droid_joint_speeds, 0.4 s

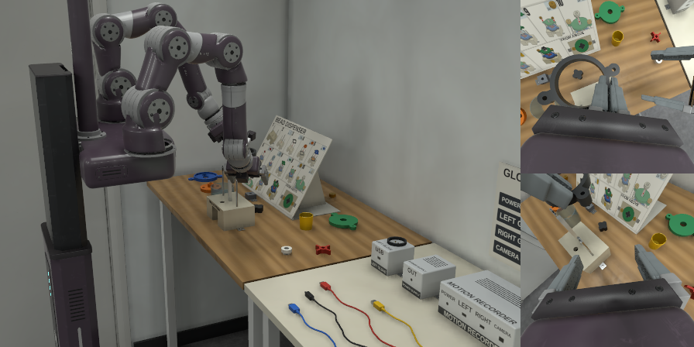R joints -15 24 62 93 139 49 1, 411 20 188, 44 63 -64, 82 -57 0, 94. L joints 1 -7 75 94 127 21 25, 427 134 238, 50 -28 -82, -50 -87 -1, 8. Torso joints 858. Base. Camera -310 -1728 803, 38 87 -30, 92 -40 0

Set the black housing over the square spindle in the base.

[-0.02, -0.05, 0.04, 0.05, 0.04, 0.03, -0.04, 0.00, 0.00, -0.10, 0.05, 0.05, 0.04, 0.01, -0.04, 1.00, 0.000, -0.065, -0.020, 0.037]
